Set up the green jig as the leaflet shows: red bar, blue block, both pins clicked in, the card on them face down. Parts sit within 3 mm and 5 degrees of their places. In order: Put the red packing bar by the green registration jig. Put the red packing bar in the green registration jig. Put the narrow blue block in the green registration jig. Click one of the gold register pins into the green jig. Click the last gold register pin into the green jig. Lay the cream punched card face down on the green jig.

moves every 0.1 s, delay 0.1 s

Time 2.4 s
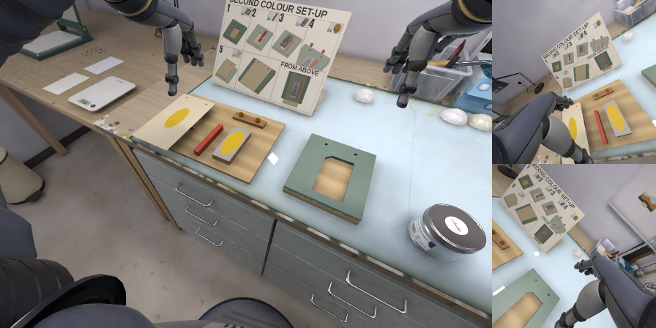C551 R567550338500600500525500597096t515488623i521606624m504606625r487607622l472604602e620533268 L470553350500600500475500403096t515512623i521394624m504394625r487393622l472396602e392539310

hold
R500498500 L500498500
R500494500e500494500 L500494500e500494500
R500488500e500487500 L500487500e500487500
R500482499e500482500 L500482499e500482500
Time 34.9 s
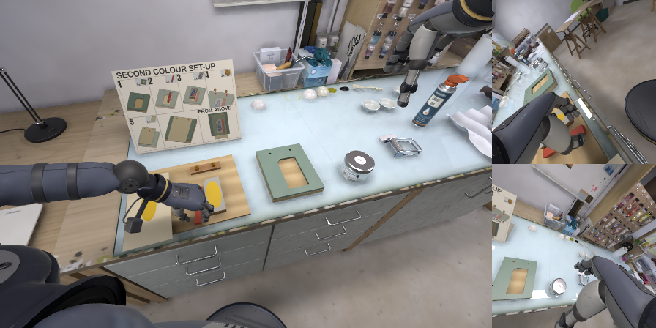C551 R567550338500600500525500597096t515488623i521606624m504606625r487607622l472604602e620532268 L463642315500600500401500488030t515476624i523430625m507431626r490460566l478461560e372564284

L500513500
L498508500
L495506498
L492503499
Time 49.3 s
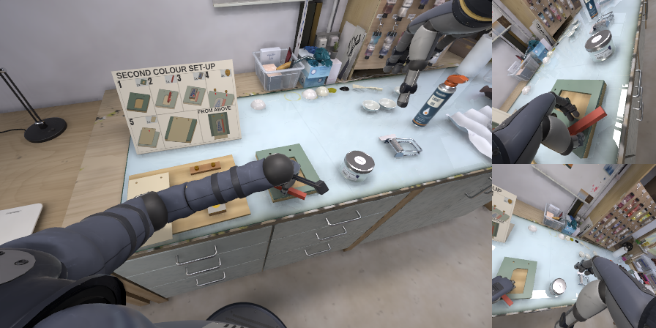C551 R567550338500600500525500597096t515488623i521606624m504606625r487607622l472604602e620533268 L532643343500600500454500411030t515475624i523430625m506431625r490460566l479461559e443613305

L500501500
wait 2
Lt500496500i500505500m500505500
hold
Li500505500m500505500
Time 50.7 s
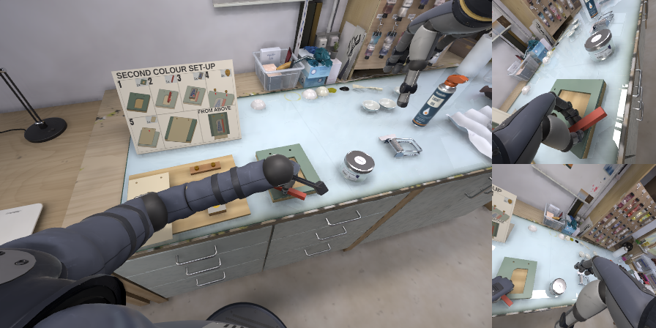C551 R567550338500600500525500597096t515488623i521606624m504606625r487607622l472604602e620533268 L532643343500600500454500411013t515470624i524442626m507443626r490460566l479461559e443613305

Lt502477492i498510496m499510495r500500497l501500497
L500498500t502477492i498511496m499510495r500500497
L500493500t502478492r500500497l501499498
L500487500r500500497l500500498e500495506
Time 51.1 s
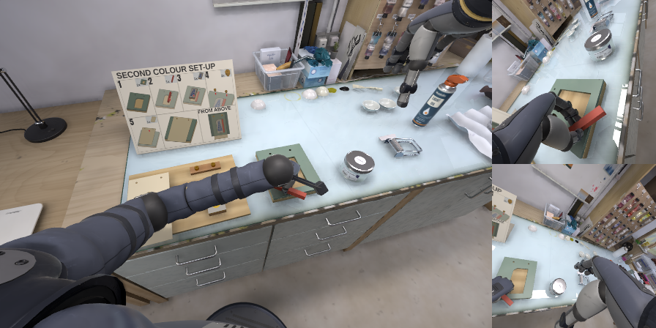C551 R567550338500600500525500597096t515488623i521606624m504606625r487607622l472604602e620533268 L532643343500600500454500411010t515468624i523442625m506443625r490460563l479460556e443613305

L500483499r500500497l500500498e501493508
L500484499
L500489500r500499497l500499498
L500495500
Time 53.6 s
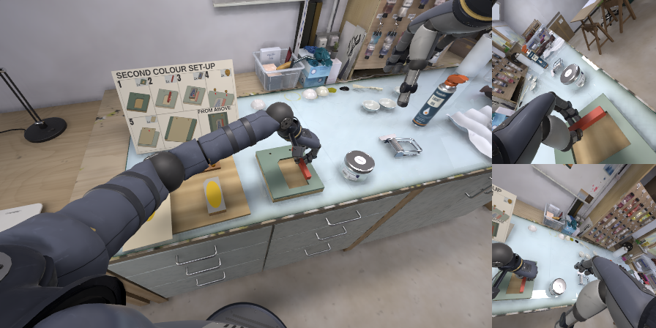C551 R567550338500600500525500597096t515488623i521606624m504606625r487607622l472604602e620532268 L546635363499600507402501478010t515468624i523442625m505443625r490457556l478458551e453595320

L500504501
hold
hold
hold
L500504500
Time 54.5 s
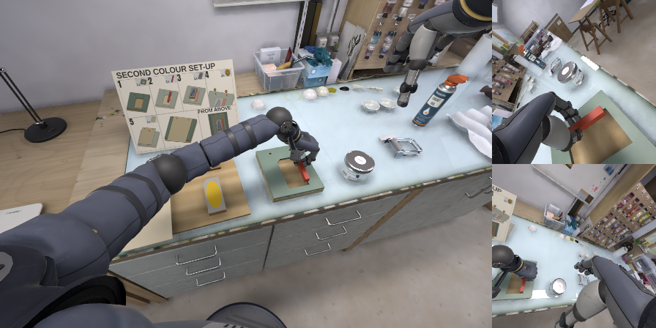C551 R567550338500600500525500597096t515488623i521606624m504606625r487607622l472604602e620532268 L546639364499600508402501479010t515468624i523442625m505443625r490457556l478458551e454596319

L500510500
L500508500
L501506499
L503503499499500499500
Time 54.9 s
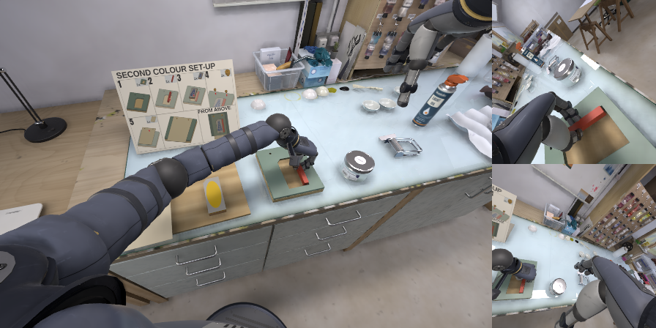C551 R567550338500600500525500597096t515488623i521606624m504606625r487607622l472604602e620532268 L546644364499600508402501479010t515468624i523442625m505443625r490457556l478458551e455598317

L503501499498500499500
L501501500497500499500
L500501501497500499500t501478492i498512495m501510496
hold
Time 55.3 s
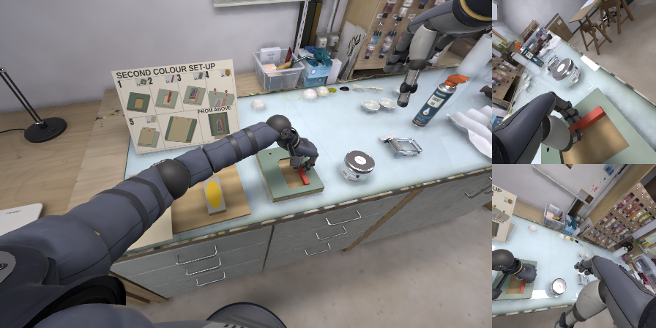C551 R567550338500600500525500597096t515488623i521606624m504606625r487607622l472604602e620532268 L547645364501600504402501479010t515468624i523442625m505443625r490457556l478458551e456598317

L501501500
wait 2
Lt500483494i498509497m499506497
Lt500494498i499503499m499502499
Lt500501500i500499500m500499500
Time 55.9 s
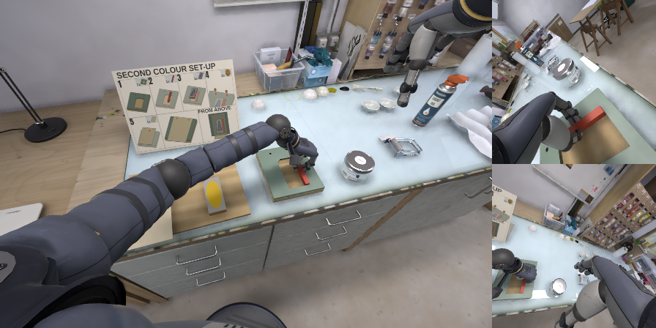C551 R567550338500600500525500597096t515488623i521606624m504606625r487607622l472604602e620532268 L548645364501600503402502479010t515468624i523443625m507443625r490457556l478458551e456598317

Lt500502500i500498500m500498500
Lt500502500i500496500m501497500
Lt500503500i500495500m501496500
Lt500504500i501492500m500493500r500502504l500502504
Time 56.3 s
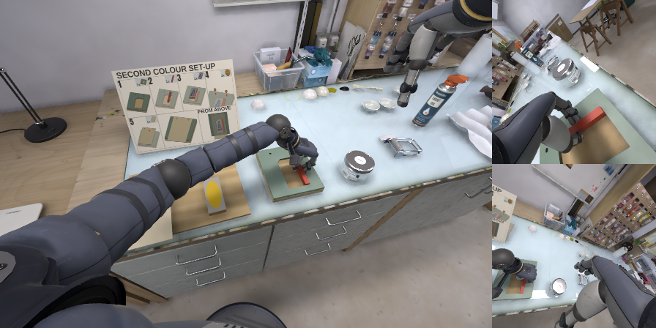C551 R567550338500600500525500597096t515488623i521606624m504606625r487607622l472604602e620532268 L548645364501600503402502479016t515472624i523441625m508440625r490457556l478458551e456598317

Lt500502500i501492501m499494500r500501504l500501503
Lt500499500i501493501r500502507l501502506
Ll501501504
L500500500i500496501r500500504l500500503
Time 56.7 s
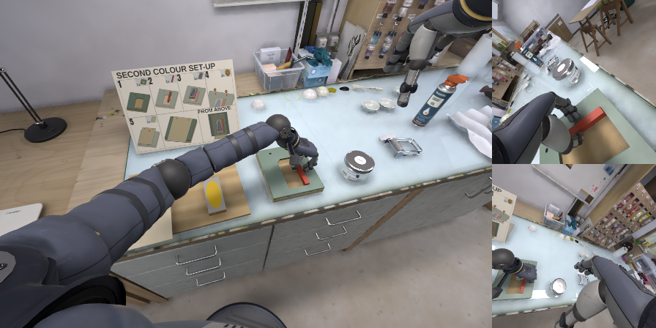C551 R567550338500600500525500597096t515488623i521606624m504606625r487607622l472604602e620532268 L548645364501600503402502479024t515473624i524433625m507434625r490460563l479461557e456598317

L500498500r500500502l500500502
L500494500t500503500i500494500m499497500r500500502
L500488501i500498500
L499482500i500501500m500498500r500500501l501500501
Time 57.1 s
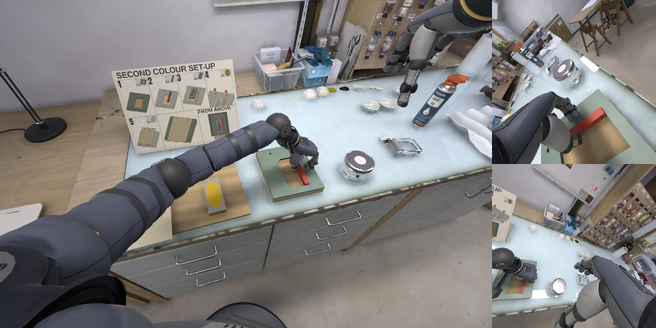C551 R567550338500600500525500597096t515488623i521606624m504606625r487607622l472604602e620532268 L547643364501600503402502479030t515475624i524428626m506432625r490460565l478461559e456597318

L500479499r500500501
L500480500
L500487500e498492505
L500493500
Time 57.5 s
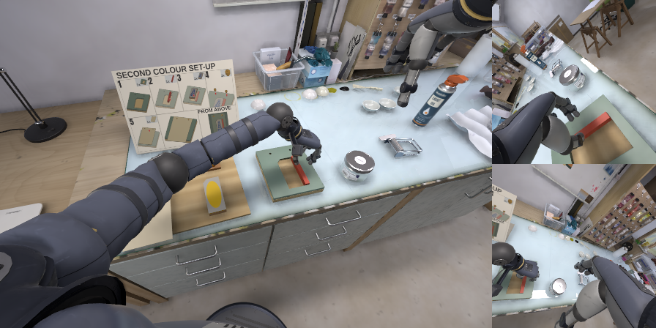C551 R567550338500600500525500597096t515488623i521606624m504606625r487607622l472604602e620532268 L547635364501600503402502479029t515475624i524431626m507431625r490459566l479461559e455594320

hold
hold
hold
L492499498500502500500t500508500i500492500m500491500
L482498496500505500500t500517500i500484500m500483500
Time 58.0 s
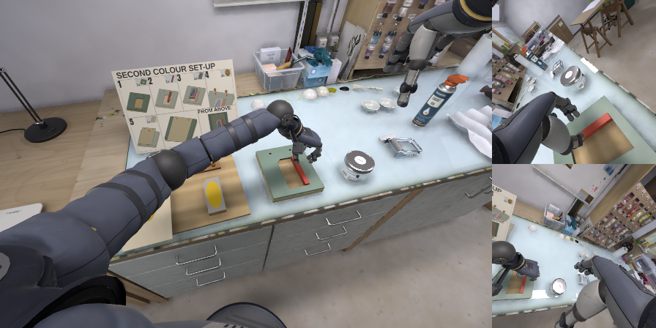C551 R567550338500600500525500597096t515488623i521606624m504606625r487607622l472604602e620532268 L547634364501600503402502480030t515476624i524430626m507431625r490459566l479461559e453594320

L468496493499509500500t500516500i500484499m500484500
L457494490499513500500
L451494488500515500500i500497500
L448494487499516501500
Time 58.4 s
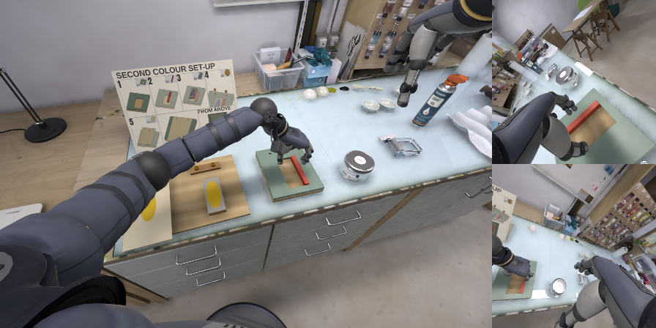C551 R567550338500600500525500597096t515488623i521606624m504606625r487607622l472604602e620532268 L532632360501600503400502495064t515492624i524413625m507414625r490459566l479461559e437595319

L447494487499517501500
L448495487499517500500
L448496487499517500500
L447496487499516501500
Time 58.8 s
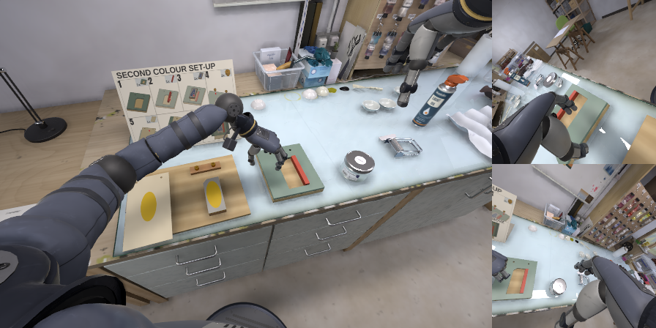C551 R567550338500600500525500597096t515488623i521606624m504606625r487607622l472604602e620532268 L509630354502600503402501520065t515493624i524413626m507413625r490459566l479461559e419594315

L447497487499516501500
L447498487499517501500
L447498488499517501500
L447499488499516501500e469487487
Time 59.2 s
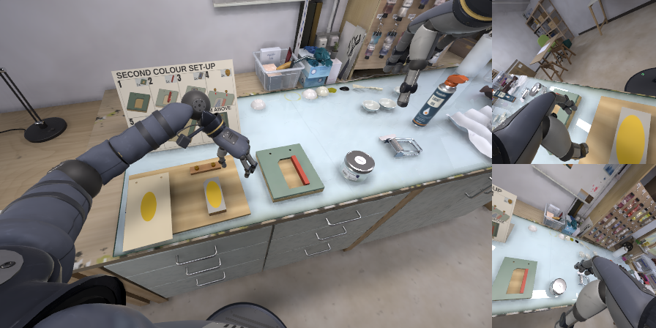C551 R567550338500600500525500597096t515488623i521606624m504606625r487607622l472604602e620532268 L488628349502600502409501541065t515493624i524413626m507413625r490459566l479461559e408592311

L447500488499516501500
L447501488499517501500
L447501488499517501500
L447502488499516501500
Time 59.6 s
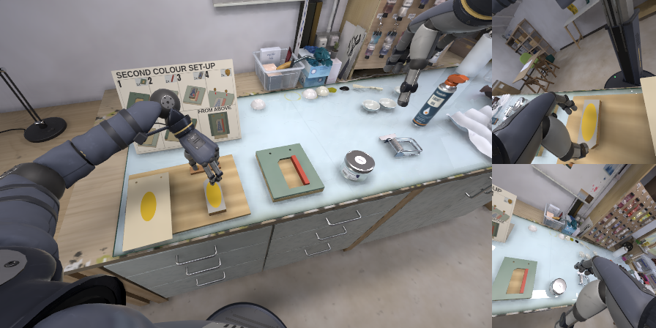C551 R567550338500600500525500597096t515488623i521606624m504606625r487607622l472604602e620532268 L465628343501600501422500562065t515493624i524413626m507413625r490459566l479461559e395586304

L447504488499516501500
L447504488499516501500
L447504488499517501500
L447505489500517501500
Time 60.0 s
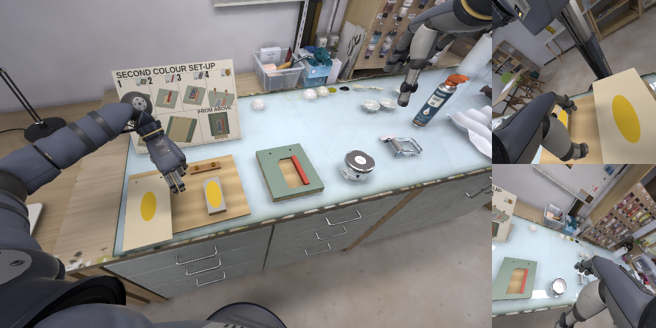C551 R567550338500600500525500597096t515488623i521606624m504606625r487607622l472604602e620532268 L438630337501600501442500581065t515493624i524413626m507413625r490459566l479461559e383579294

L447506489500516501500
L448506488499516501500
L450506488500515501500
L455507490500514501500
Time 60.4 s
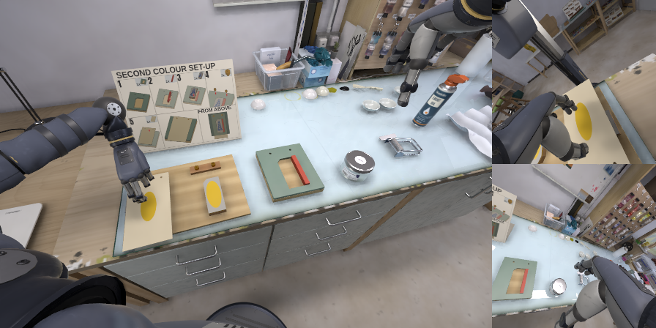C551 R567550338500600500525500597096t515488623i521606624m504606625r487607622l472604602e620532268 L415632332500600500464500593065t515493624i524413626m507413625r490459566l479461559e376572287

L466507492499511501500
L478507495500507501500
L490507498
L498504500
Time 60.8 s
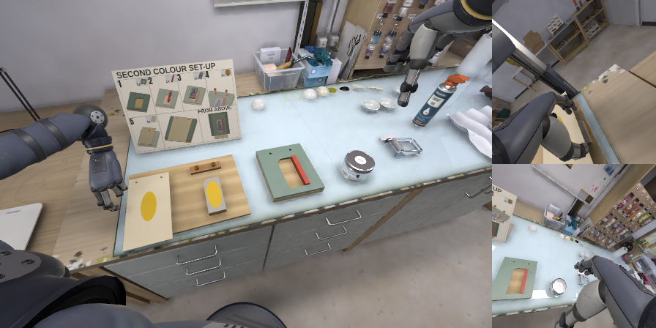C551 R567550338500600500525500597096t515488623i521606624m504606625r487607622l472604602e620532268 L402635329500600500477500597065t515493624i524413626m507413625r490459566l479461559e374569284

L501502500
hold
hold
L500500500
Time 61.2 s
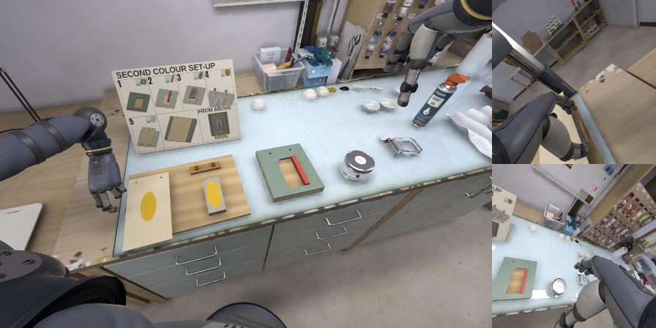C551 R567550338500600500525500597096t515488623i521606624m504606625r487607622l472604602e620532268 L402636329499600501477499597065t515493624i524413626m507413625r490459566l479461559e374570284

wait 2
L500505499
L500511498
L500517497499499499500
L501519498
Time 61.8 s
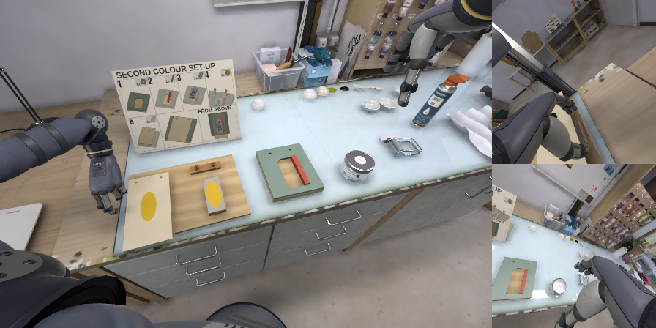C551 R567550338500600500525500597096t515488623i521606624m504606625r487607622l472604602e620532268 L402640329500600500477500597065t515493624i524413626m507413625r490459566l479461559e374571284

L501519498500499500500e503504504
L501516499
L503510500
L507506501
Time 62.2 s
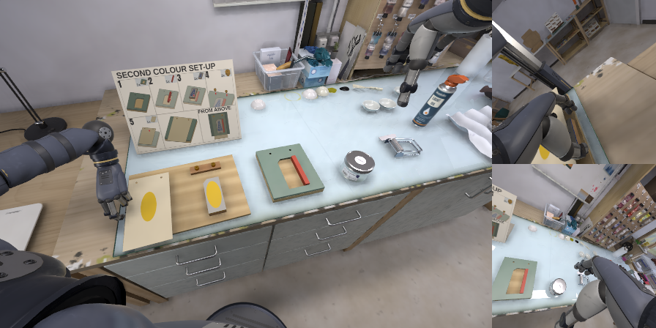C551 R567550338500600500525500597096t515488623i521606624m504606625r487607622l472604602e620532268 L402647328500600500476500597065t515493624i524413626m507413625r490459566l479461559e375573285

L509502502
L509500503
L510500503
L510500503
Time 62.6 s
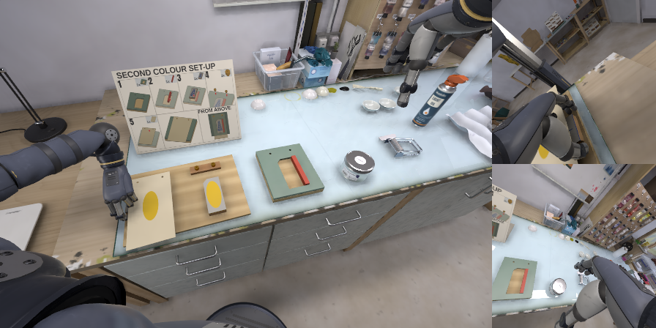C551 R567550338500600500525500597096t515488623i521606624m504606625r487607622l472604602e620532268 L405649329500600500476500597065t515493624i524413626m507413625r490459566l479461559e376575286

hold
hold
hold
L500494499
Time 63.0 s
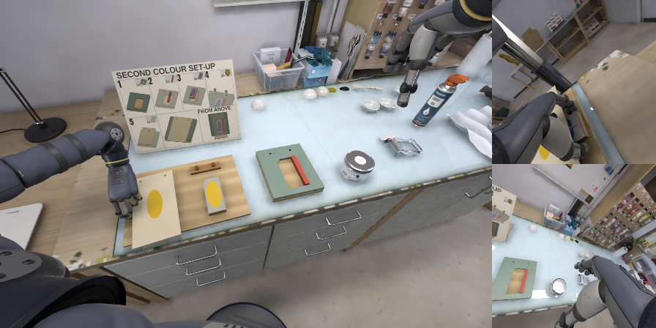C551 R567550338500600500525500597096t515488623i521606624m504606625r487607622l472604602e620532268 L408649330500600500476500597065t515493624i524413626m507413625r490459566l479461559e377576287

L500488499
L500480500
L500475500
L500478499
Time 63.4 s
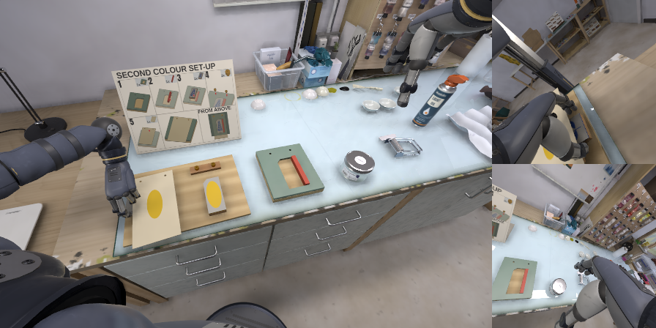C551 R567550338500600500525500597096t515488623i521606624m504606625r487607622l472604602e620532268 L408642330500600500476500597065t515493624i524413626m507413625r490459566l479461559e376573286

L500485499
L500493500
hold
hold
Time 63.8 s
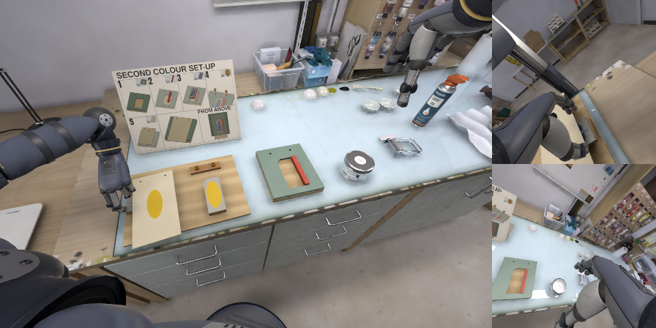C551 R567550338500600500525500597096t515488623i521606624m504606625r487607622l472604602e620532268 L408636329500600500476500597065t515493624i524413626m507413625r490459566l479461559e375571286

hold
L499504500
L499509500
L499513500
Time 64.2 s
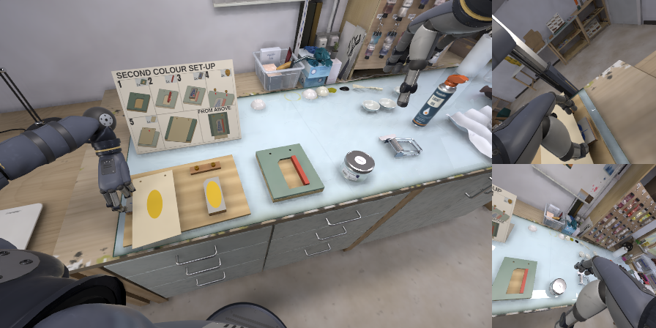C551 R567550338500600500525500597096t515488623i521606624m504606625r487607622l472604602e620532268 L408638330500600500476500597065t515493624i524413626m507413625r490459566l479461559e375572286

L499514500
L499514500
L499513500
L500512500
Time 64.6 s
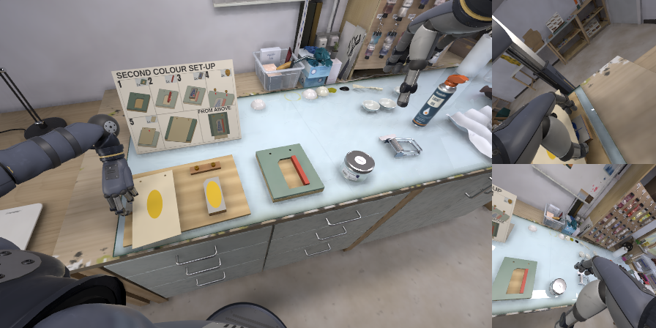C551 R567550338500600500525500597096t515488623i521606624m504606625r487607622l472604602e620532268 L407644329500600500476500597065t515493624i524413626m507413625r490459566l479461559e376575287

L501511500
L502508500
L503504500
L503502500
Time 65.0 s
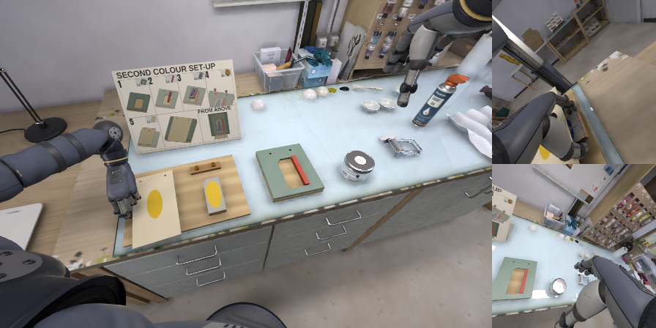C551 R567550338500600500525500597096t515488623i521606624m504606625r487607622l472604602e620532268 L408648330500600500476500597065t515493624i524413626m507413625r490459566l479461559e377576287

hold
hold
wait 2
L501500500
L503500501t500495500i500503500m500504500
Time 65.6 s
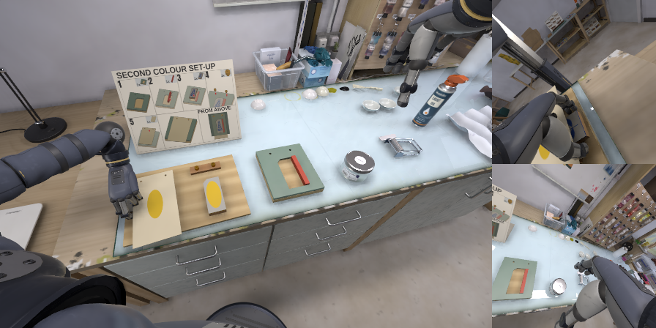C551 R567550338500600500525500597096t515488623i521606624m504606625r487607622l472604602e620532268 L408649330500600500476500597065t515493624i524413626m507413625r490459566l479461559e378577287

Lt500494500i500504500m500505500
Lt500494500m500505500
Lt500495500i500504500m500505500
Lt500496500i500505500m500505500
